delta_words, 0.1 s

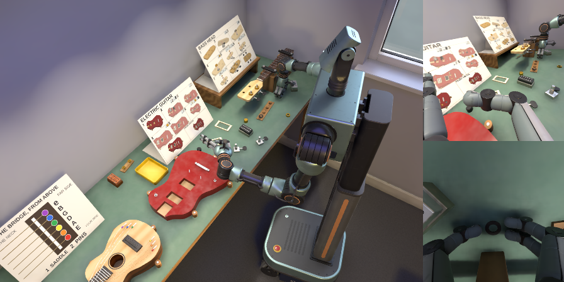R 362 1496 1721, 0 100 0, -59 0 -80, 35, tips 0 -27 130, 12 25 131, -12 26 131. L -24 1305 1190, -5 18 98, 98 20 1, 55, tips 0 -28 107, 12 -100 131, -12 -100 131. Base. Camera 1497, -4 74 67, 100 6 0

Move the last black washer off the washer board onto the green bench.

R up 3 open 1t500499500i500500500m500500500 L right 0 open 1t500500500i500500499m500500500 B500500500
